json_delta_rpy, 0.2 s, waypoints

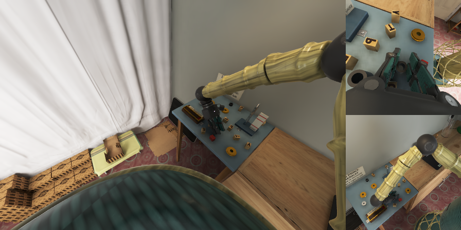R 584 115 37, -14 -69 -71, -98 20 0, 26. Camera 109 52 598, 51 45 -74, 66 -75 0

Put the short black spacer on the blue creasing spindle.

{"arm": {"position": {"x": 22.9, "y": -7.3, "z": 55.1}, "rotation": {"roll": 0.1, "pitch": 0.1, "yaw": -0.6}, "grip": 0.15}}
